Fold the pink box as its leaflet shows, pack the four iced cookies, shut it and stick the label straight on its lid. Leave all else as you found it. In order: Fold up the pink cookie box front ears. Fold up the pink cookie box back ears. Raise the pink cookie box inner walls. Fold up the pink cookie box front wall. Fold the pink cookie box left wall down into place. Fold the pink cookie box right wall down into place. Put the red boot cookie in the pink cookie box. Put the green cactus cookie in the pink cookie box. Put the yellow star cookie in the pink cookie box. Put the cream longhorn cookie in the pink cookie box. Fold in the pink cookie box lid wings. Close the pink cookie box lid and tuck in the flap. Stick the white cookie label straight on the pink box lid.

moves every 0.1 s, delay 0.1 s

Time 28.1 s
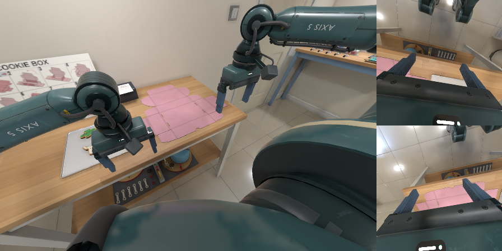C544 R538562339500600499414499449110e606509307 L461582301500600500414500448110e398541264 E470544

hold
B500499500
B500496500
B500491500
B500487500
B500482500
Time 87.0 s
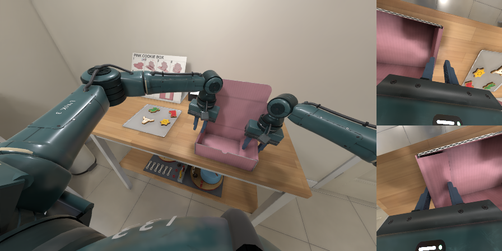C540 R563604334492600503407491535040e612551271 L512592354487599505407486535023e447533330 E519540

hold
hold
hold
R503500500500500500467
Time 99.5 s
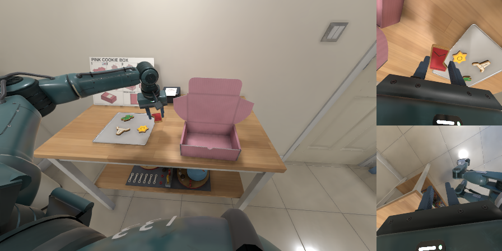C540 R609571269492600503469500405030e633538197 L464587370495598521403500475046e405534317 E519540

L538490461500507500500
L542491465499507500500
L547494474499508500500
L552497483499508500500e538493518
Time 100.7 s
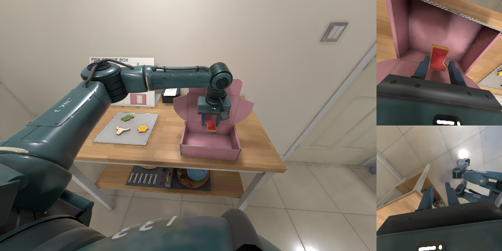C540 R609571269492600503469500405030e633538197 L526584355501598520400499506046e449530330 E519540

L533502503
L512500502
L500499501500500499500
hold
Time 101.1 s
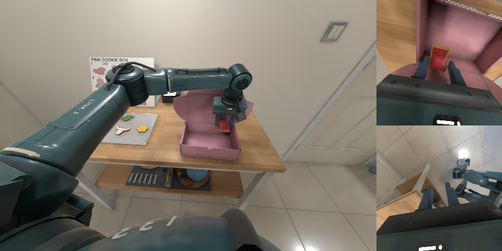C540 R609571269492600503469500405030e633538197 L538585356502598521401500510046e463531329 E519540

L500504501
L502521503
L503539505
L504547505e508523500
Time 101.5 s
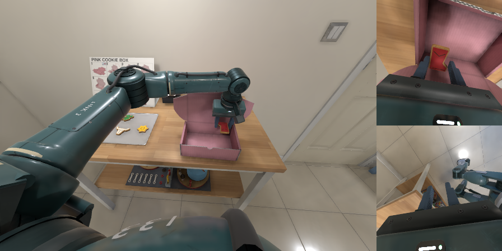C540 R609571269492600503469501405030e633538197 L538590356502598520401500511046e464533329 E519540

L505543505e508518499
L504532504
L502523502
L501511501
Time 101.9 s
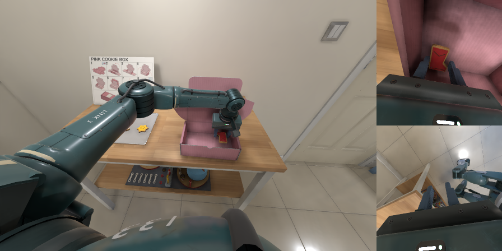C540 R609570269492600503469501405030e633538197 L540606358502598520401500511046e467541328 E519540

hold
hold
hold
L500500500500500500507
hold
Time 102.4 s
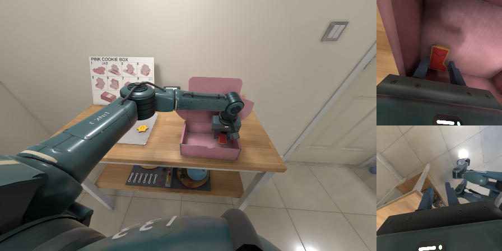C540 R609570269492600503469500405030e633538197 L540608358502598521401500511046e467542328 E519540

hold
hold
L499492500
L498479499
L497463498
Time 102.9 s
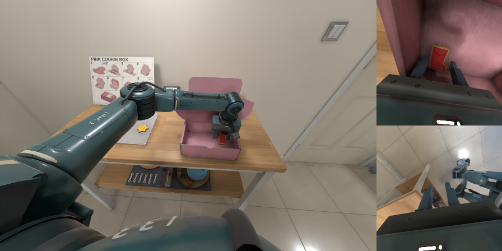C540 R609570269492600503469500405030e633538197 L540607358502598521401500511053e467542328 E519540

L496451496
L488450496500501500500
L475458496500502500500e472476503
L460473497500504500500e457481503
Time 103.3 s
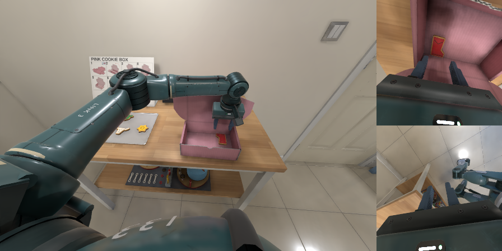C540 R609570269492600503469500405030e632538197 L537589357502598521401500511053e463533329 E519540

L449487497500505500500
L443498497500505501500
L442499498499505501500
L441499498499506500500
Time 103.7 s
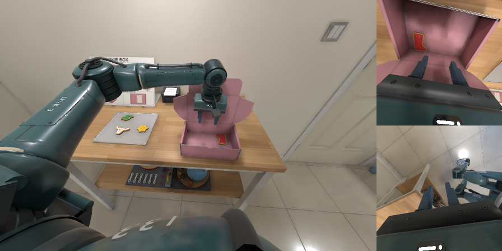C540 R609570269492600503469500405030e633538197 L518582356504598521402500517053e442529329 E519540

L442500498500506500500
L442500498500505500500e444503481
L441500498500505501500e447502477
L441500499500506501500e449503473
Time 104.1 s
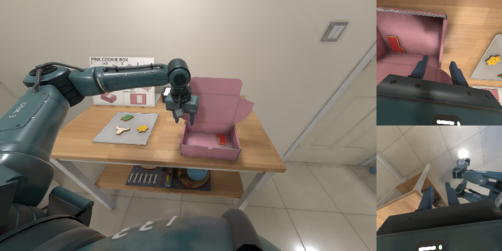C540 R609571269492600503469500405030e633538197 L494582354506598521403500525053e418531324 E519540

L442501502499506501500e454505471
L443502508499506500500e459507470
L445503515500506500500e467507472
L448505523500505500500e476505477
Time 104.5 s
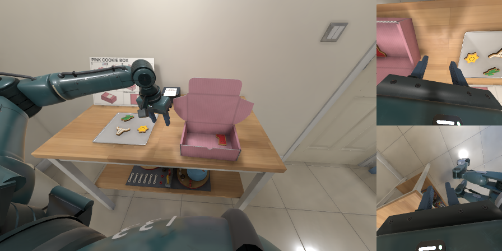C540 R609571269492600503469500405030e633538197 L469583355507598520406500534053e398534311 E519540

L451506529500505501500
L453506533500506501500
L453507535500506500500
L453507535500506500500
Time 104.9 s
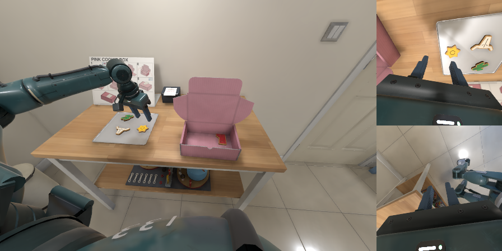C540 R609570269492600503469500405030e633538197 L448584366509598519409500541053e390535304 E519540

L453507534500506500500
L453507534501506501500
L454507534501505501500
L454507535501505500500e511499512
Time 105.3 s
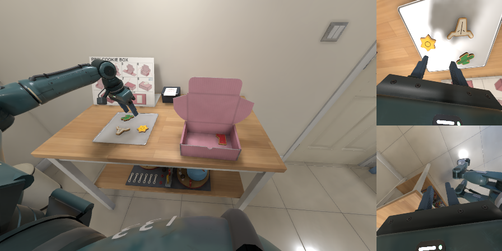C540 R609570269492600503469501405030e633538197 L426587382510598518413500549053e391537304 E519540

L454507535500506500500e517498518
L463506527
L482504514501502501500
L496500504501501501500
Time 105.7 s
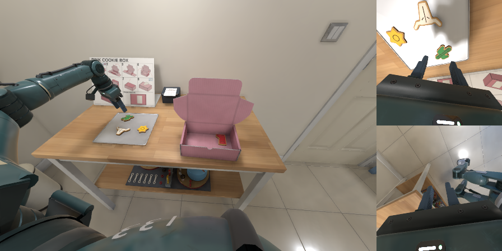C540 R609571269492600503469500405030e633538197 L410591393512598517416501554053e396538309 E519540

hold
hold
L502513503500501500509
L502526505500502500500
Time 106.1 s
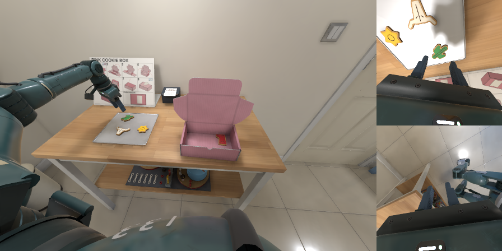C540 R609571269492600503469500405030e632538197 L409591394511598517417500555053e396538310 E519540

L503534506500502500500
L503532506500502500500
L503524504
L502516503
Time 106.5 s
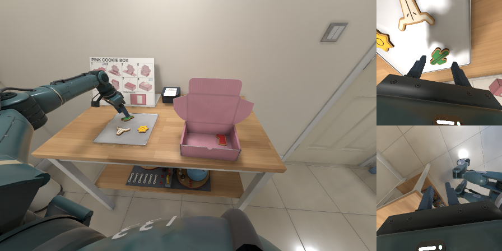C540 R609571269492600503469500405030e633538197 L410604397512598517418500558062e400543313 E519540

L501512502
L501511502
L501507501
hold
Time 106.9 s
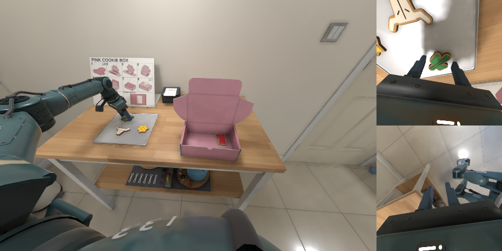C540 R609571269492600503469500405030e633538197 L411608397512598517418500558062e401545314 E519540

hold
hold
L500500500500500500497
hold
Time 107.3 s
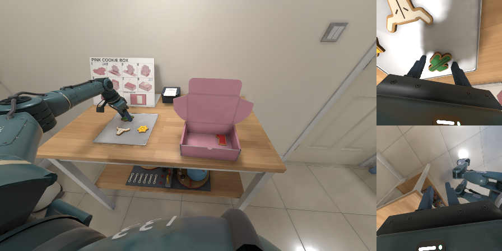C540 R609571269492600503469500405030e633538197 L411609397512598517418500558061e401545314 E519540

L500500500500500500497
hold
L500500500500500500497
hold
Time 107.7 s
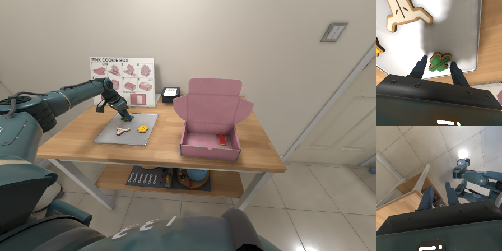C540 R609571269492600503469500405030e633538197 L411609397512598517418500558053e401545314 E519540

L500500500500500500497
hold
L500500500500500500497
hold
L500500500500500500497
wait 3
L498477495
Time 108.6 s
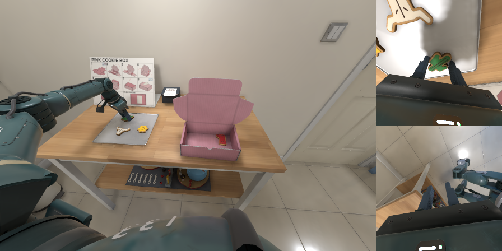C540 R609571269492600503469500405030e633538197 L411609397512598517418500558048e401545314 E519540

L499457489
L511455481500498500500e479481483
L527469474500497500500e481486481
L539482469500497500500e482493481
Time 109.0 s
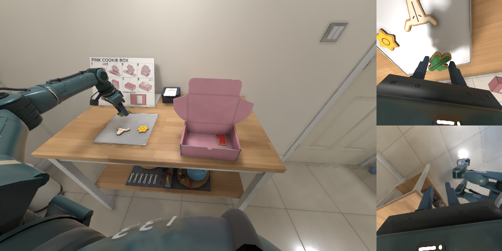C540 R609571269492600503469500405030e633538197 L412596393512598517418500557048e396540310 E519540

L544488466500496500500e487496486
L547490465499496500500
L546491466499496500500
L546491466499496499500
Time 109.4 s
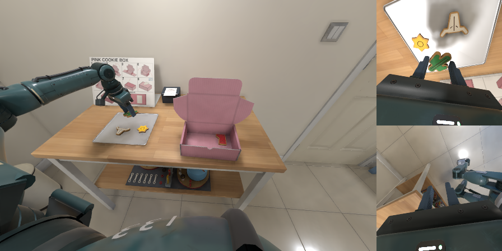C540 R609571269492600503469500405030e633538197 L432589378510598518415499552048e389537303 E519540

L545491466500496499500
L546490466500496499500
L546491467499496500500
L547492469499496500500e512492513
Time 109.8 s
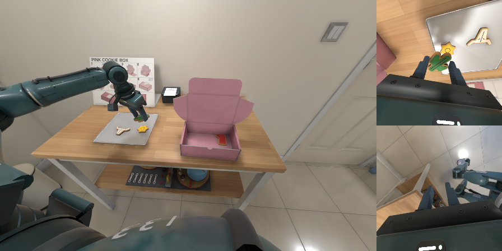C540 R609571269492600503469500405030e633538197 L448586366510598519412499547048e390537303 E519540

L548493471500496500500
L549494475500495500500
L551497479499495499500
L554499483499496499500e536494527
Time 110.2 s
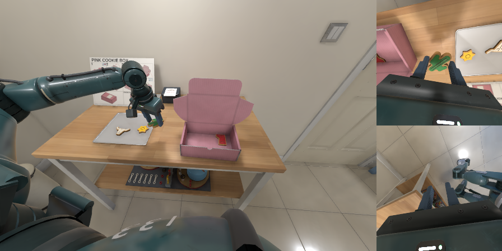C540 R609571269492600503469500405030e633538197 L468583354508598520409499542048e397534310 E519540

L554500486500496500500e542492527
L556500488500496500500e547492526
L556502488500496500500e548494523
L552506488500496499500
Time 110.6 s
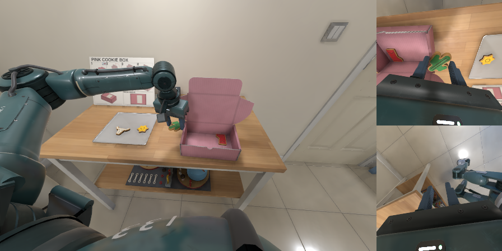C540 R609571269492600503469500405030e633538197 L491582348507598520407499536048e414531322 E519540

L547513489500496499500
L529527493
L511541496
L499548497
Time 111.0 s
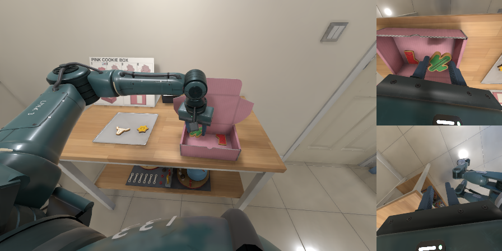C540 R609571269492600503469500405030e632538197 L510590344506598520405500531048e432535328 E519540

L497544497e499518501
L497533498
L498522499
L499512499
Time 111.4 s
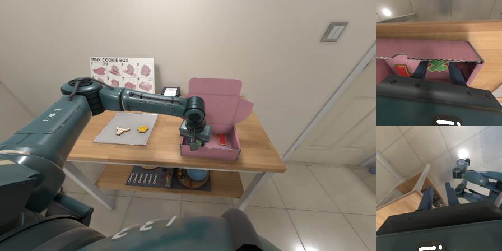C540 R609571269492600503469500405030e632538197 L509606343506598520405500531048e432540328 E519540

hold
hold
hold
L499499500500500500507
hold
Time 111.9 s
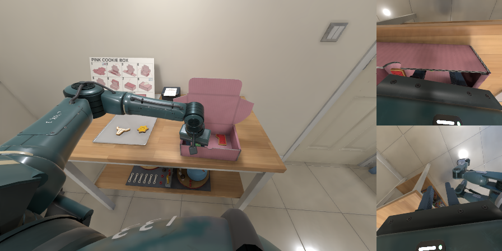C540 R609571269492600503469500405030e633538197 L509609343507598520405500531048e432542328 E519540

hold
hold
L501493501
L502481501
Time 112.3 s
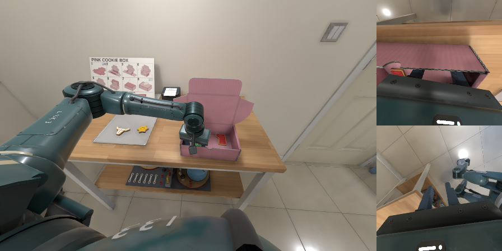C540 R609571269492600503469500405030e633538197 L509609343507598520405500531055e431542328 E519540

L503466502
L503453503
L497449505e497475498
L485456507e484477494
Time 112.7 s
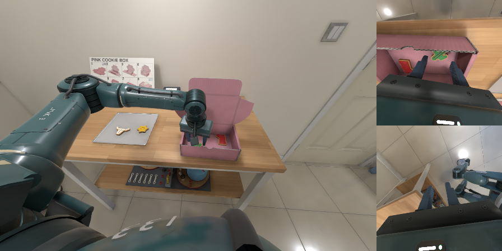C540 R609571269492600503469500405030e633538197 L510596344507598520405500531055e431536328 E519540

L469469510500501500500
L455486512
L448496514500502500500
L446501515499502501500
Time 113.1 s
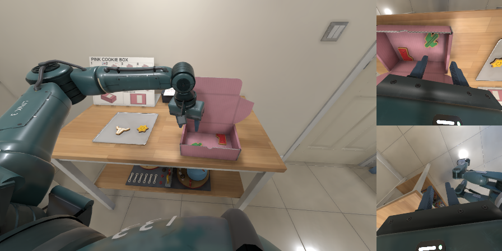C540 R609570269492600503469501405030e633538197 L496582348507598520405500533055e415531322 E519540

L447503517500502501500e458505477
L447505519500502500500e463504476
L448507520500502500500
L449509522500502500500
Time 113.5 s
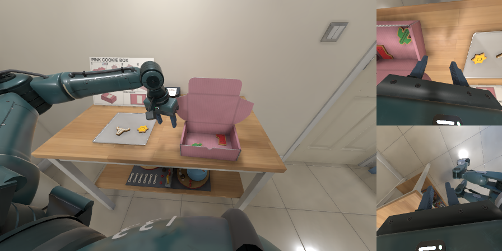C540 R609571269492600503469500405030e632538197 L476583354508598520406500535055e403533315 E519540

L450510523500502501500
L450510523500502501500
L450510523500502500500
L450510523
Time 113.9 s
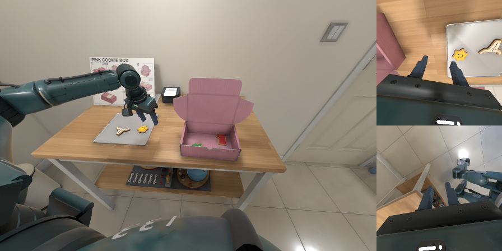C540 R609571269492600503469500405030e633538197 L452588364508598519408500539055e390537304 E519540

L460508519500501500500
L480504509
hold
L501500500
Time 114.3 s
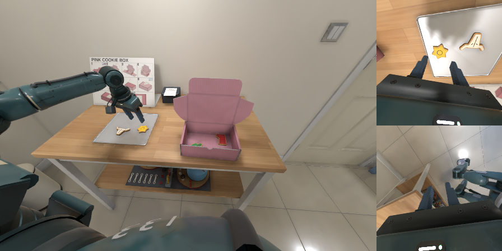C540 R609571269492600503469500405030e633538197 L439590370509598519408501540055e388538301 E519540

hold
L501507501500500500511
L502519503
L502530504e502504504
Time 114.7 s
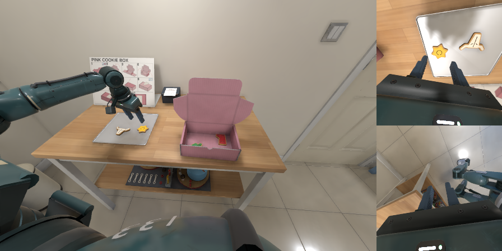C540 R609571269492600503469500405030e633538197 L439591370509598519408500540060e388538301 E519540

L502533504e503504505
L502528504e503503504
L502520503
L501513503
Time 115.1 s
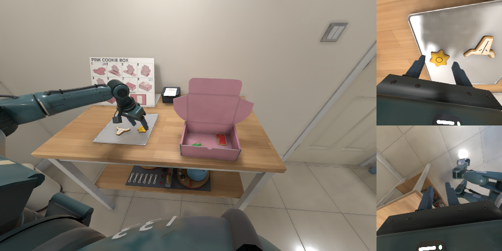C540 R609571269492600503469500405030e633538197 L440604372508598519408500540066e390540303 E519540

L501511502
L501509502
hold
L500501500
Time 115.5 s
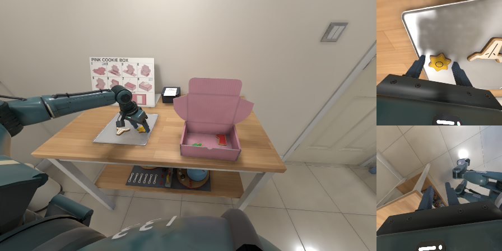C540 R609571269492600503469500405030e633538197 L440608373508598519408500540066e391541304 E519540

hold
hold
L500500500500500500497
hold
L500500500500500500497
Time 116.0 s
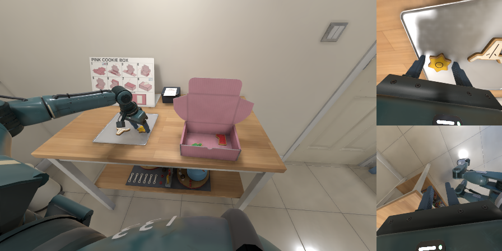C540 R609571269492600503469500405030e633538197 L440609373508598519408500540063e391541304 E519540

hold
L500500500500500500497
hold
L500500500500500500497
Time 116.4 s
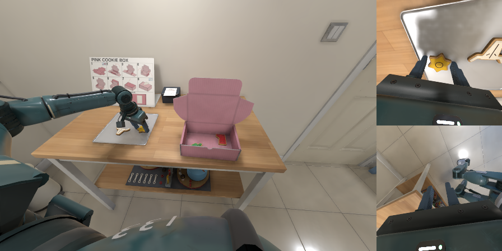C540 R609571269492600503469500405030e633538197 L440609373508598519408500540057e391541304 E519540

hold
L500500500500500500497
hold
L500500500500500500497
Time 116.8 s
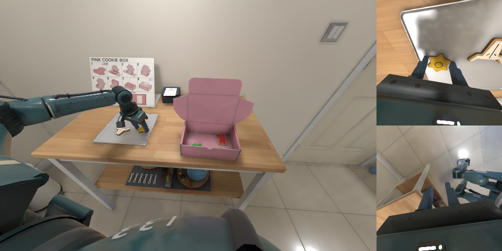C540 R609571269492600503469500405030e633538197 L440609373508598519408500540052e391541304 E519540

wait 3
L500478495
L502458490
L514454485501498500500
L529466481500496501500
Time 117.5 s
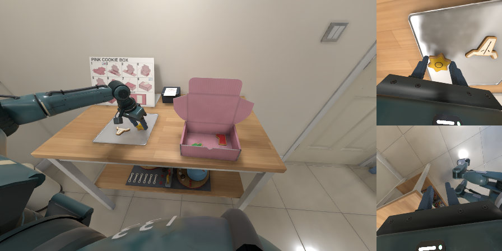C540 R609571269492600503469500405030e633538197 L441600371509598519408500540051e389540303 E519540

L541476479500495501500
L547482478500494500500e515491516
L548486477500494500500e519491519
L549486478499494500500e524491522
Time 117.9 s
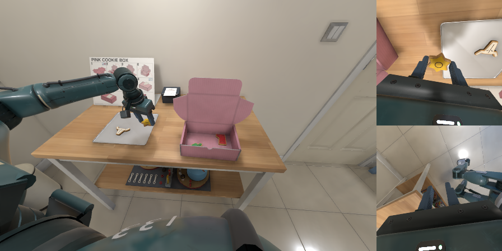C540 R609571269492600503469500405030e633538197 L456589363507598520406499533051e393537306 E519540

L550488481499494500500e529491524
L551489485500493499500
L552492491500493499500
L553494497500494500500
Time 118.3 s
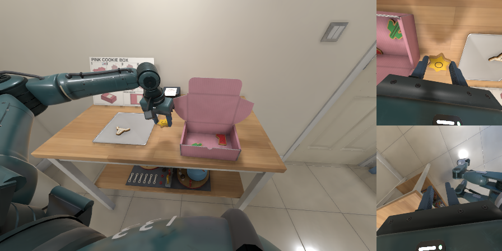C540 R609571269492600503469500405030e633538197 L477584355505598520403500524051e405532316 E519540

L553498503500494500500
L553501507500494500500e552496520
L550507510500494499500e549497515
L545515510500495499500
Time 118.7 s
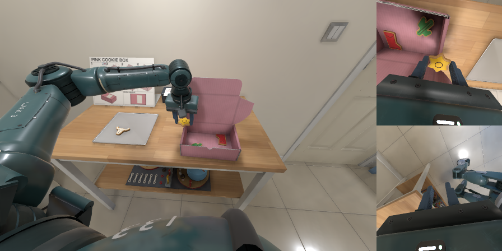C540 R609571269492600503469500405030e633538197 L499583356503598521401499515051e425531326 E519540

L527530508
L509542505
L498547504
L497542504
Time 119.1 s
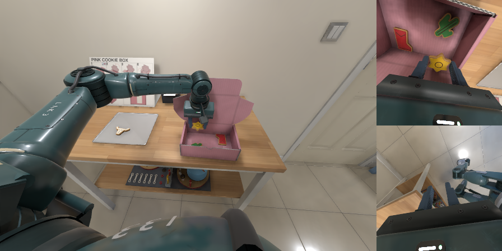C540 R609571269492600503469500405030e632538197 L511593359502598521401500511051e437535329 E519540

L497532503
L498522502
L499511501
hold
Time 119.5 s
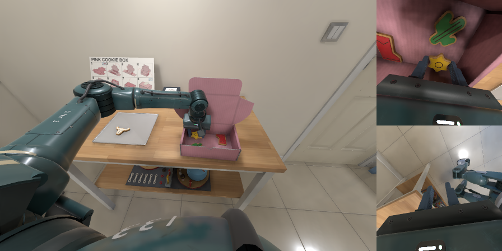C540 R609571269492600503469500405030e633538197 L510608360502598521401500511051e437542329 E519540

hold
hold
hold
L500500500500500500507
hold
